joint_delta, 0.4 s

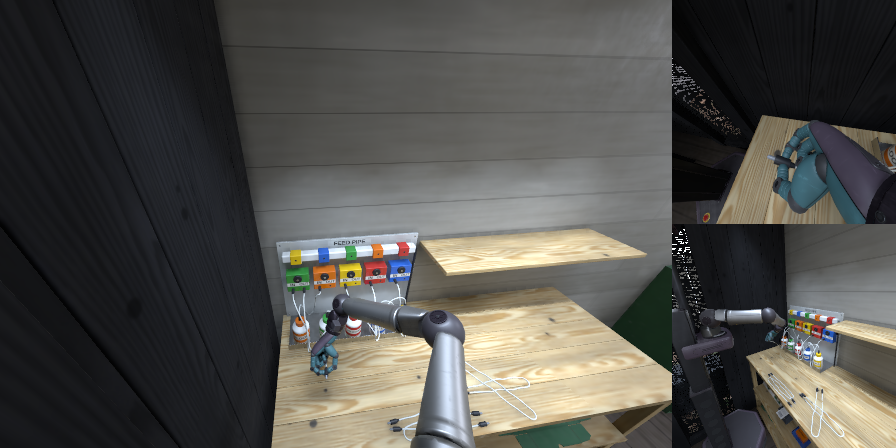R joints 30 91 66 73 -42 76 -42, 469 115 189, -63 -18 -76, 3 96 -26, 1, tips 18 35 106, 19 57 108, 6 45 63, -10 43 56, -22 42 51. Torso joints 915. Base. Camera 34 141 1009, 87 -11 -47, -13 -99 0

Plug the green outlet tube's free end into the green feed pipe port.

R514444477493528476666499t502520487i504480486m500500501r500500500l500500500
